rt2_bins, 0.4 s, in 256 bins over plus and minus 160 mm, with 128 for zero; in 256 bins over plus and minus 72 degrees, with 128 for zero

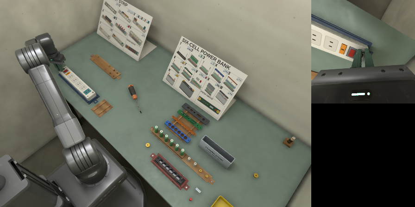R 302 642 878, 0 0 -100, -51 86 0, 8. Base. Camera 31 -435 1944, 39 38 -84, 70 -72 1

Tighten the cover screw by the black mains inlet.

0 128 128 128 128 128 43 255 128 128 128
